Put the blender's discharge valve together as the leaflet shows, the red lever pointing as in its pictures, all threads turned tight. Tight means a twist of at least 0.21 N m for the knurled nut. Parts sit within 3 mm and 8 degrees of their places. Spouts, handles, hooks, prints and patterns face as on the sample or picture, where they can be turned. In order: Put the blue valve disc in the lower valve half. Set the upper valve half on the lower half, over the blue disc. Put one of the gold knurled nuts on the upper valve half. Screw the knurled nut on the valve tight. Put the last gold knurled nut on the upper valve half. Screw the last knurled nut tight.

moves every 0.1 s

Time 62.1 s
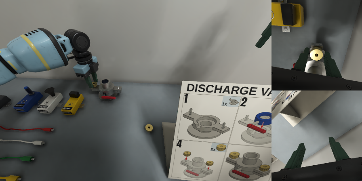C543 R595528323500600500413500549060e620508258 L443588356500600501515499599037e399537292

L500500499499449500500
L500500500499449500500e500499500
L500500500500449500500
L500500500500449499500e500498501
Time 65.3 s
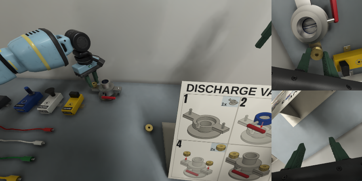C543 R595529323500600500413500549060e620508258 L443589355500600500437500422028e399536292

L500501500501551500500
L500501500501551500500
L500501500501551500500
L500501500501551500500
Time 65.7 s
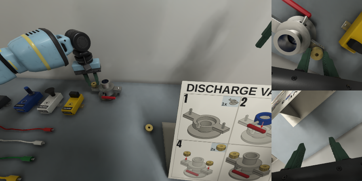C543 R595528323500600500413500549060e620508258 L443589355500600500401500486028e399536292

L500501500501551500500e498499498
L500501500501551500500
L500501500501551500500
L500501500501551501500
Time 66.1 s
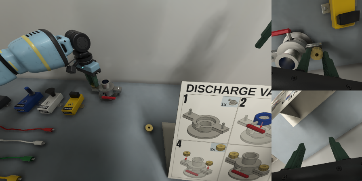C543 R595529324500600500413500549060e620508258 L443589356501600500418500557028e399537292

L500501500501551501500e499499499
L500501500501551501500
L500500500501551500500
L500500500501551500500
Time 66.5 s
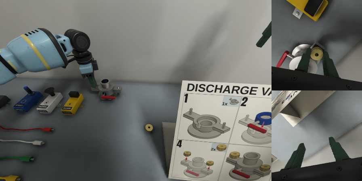C543 R595528323500600500413500549060e620508258 L443588355501600500479500598028e399536292

L500500500501551500500e499499499
L500500500502551500500
L500500500502552500500
L500500500502551500500
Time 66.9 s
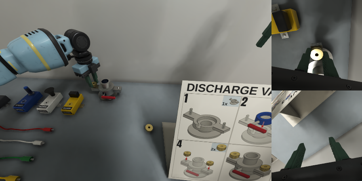C543 R595528323500600500413500549060e620508258 L443588355501600500552499585028e399537292

L500500500501544500500e499498499
L500500500501536500500
L500500500501522500500
hold
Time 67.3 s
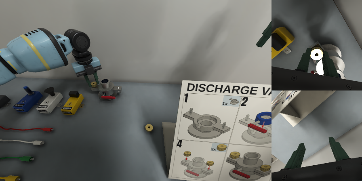C543 R595528323500600500413500549060e620508258 L443588355500600501583499556028e399537292

hold
hold
L500500500500500500510
L500500500500500500508
hold
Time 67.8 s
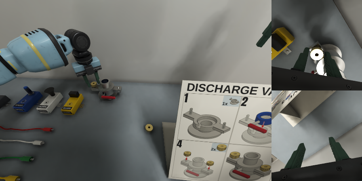C543 R595528323500600500413500549060e620507258 L443588355500600500583500555038e399537292

hold
L500500500500492500500
L500500500500478500500
L500500500500465499500
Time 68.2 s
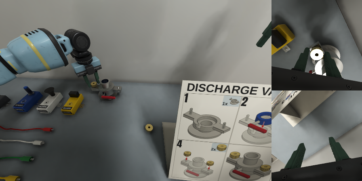C543 R595528323500600500413500549060e620507258 L443588355500600501574499567036e399537292

L499500500499456499500
L499500500499451500500e501498501
L500500500499449500500
L501500500499449500500
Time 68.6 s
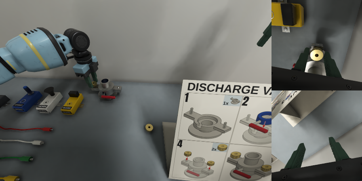C543 R595527323500600500413500549060e619507258 L443588355500600501514499599036e399536292

L500500500499449499500e501498501
L500500500499449500500
L500499500499449500500
L501501500499449500500e501498500
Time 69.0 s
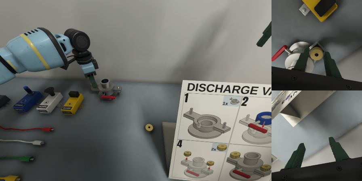C543 R595528323500600500413500549060e620507258 L443588355500600500443500582036e399536292

L500500500500449499500
L500499500500449499500
L499500500499449500500e500497499
L500500500499449500500
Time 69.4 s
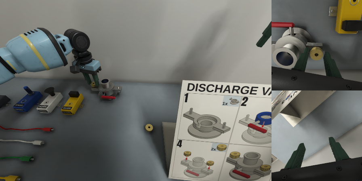C543 R595528323500600500413500549060e620508258 L443588355500600501402500521036e399536292

L500500500499449499500
L500501500499450499500
L500500500499449500500e500497499
L500500500499449500500
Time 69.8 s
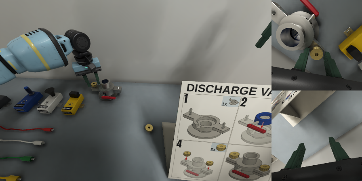C543 R595528323500600500413500549060e620508258 L443589355500600501414500449036e399536292

L500499500499449499500
L500500500499449499500
L500500500499449500500e500498500
L500500500499453500500
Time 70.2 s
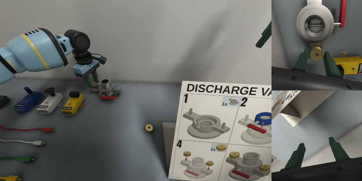C543 R595528323500600500413500549060e620507258 L443588355500600500473500404036e399535292

L500499500500459500500
L500498501500471500500
L500500500500486500500
hold
